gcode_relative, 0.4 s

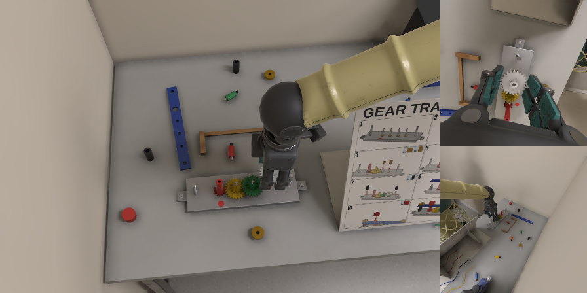R 667 36 96, 0 0 -100, -93 37 0, 49. Camera 392 237 829, 44 -14 -89, -34 -94 -2

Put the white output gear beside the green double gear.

G91 G1 X-2.0 Y2.0 Z-11.3 A0.2 B0.0 C0.0 S39.1
